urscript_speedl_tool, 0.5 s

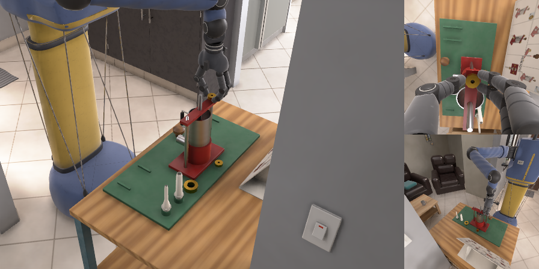R 76 890 1335, 2 100 1, 83 -1 -56, 24, tips 0 -24 177, 15 22 178, -15 22 178. Base. Camera 2030, 3 63 78, 100 -5 0

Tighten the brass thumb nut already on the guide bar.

speedl(in_tool([-0.005, 0.002, -0.001, 0.01, 0.03, -1.76]), a=5)
rq_move(194)
set_thumb([0.000, -0.010, 0.001])
set_index([0.000, 0.010, 0.000])
set_middle([0.000, 0.012, 0.000])
set_base([0.000, 0.000, 0.000])
